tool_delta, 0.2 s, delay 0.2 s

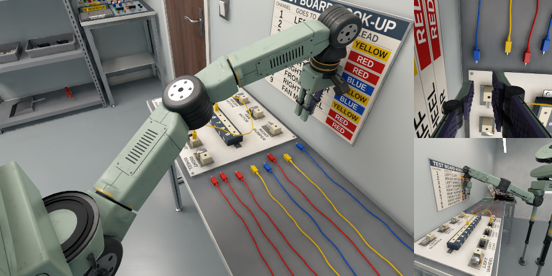R 272 427 590, -1 99 13, -90 5 -43, 22. Base. Camera 593, -3 66 75, 100 4 0

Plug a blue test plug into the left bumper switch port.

R518489573505494509500 B500500500
